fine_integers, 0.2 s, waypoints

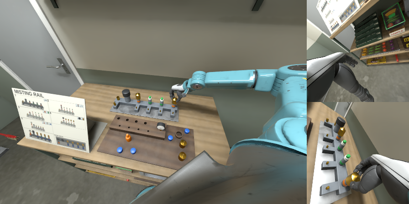R 466 -406 970, 0 0 -100, 100 4 0, 25, tips 15 27 124, 24 67 125, 6 67 125. L 150 400 754, 0 0 -100, -100 0 0, 96, tips 15 12 123, 21 -106 124, 4 -106 125. Base. Head -30 46. Camera 115 -40 1437, 61 -35 -71, -50 -87 0
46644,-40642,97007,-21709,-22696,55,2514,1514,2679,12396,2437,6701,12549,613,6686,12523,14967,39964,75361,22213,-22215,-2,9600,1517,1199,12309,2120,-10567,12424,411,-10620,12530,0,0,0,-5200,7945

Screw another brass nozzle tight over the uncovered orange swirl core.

46693,-40552,97007,-28699,-12738,-10,1093,1744,4810,11780,2224,5499,12225,591,5607,12159,14927,39963,75374,22213,-22215,0,9600,1516,1198,12310,2120,-10567,12424,411,-10620,12530,46,53,3,-5198,7945
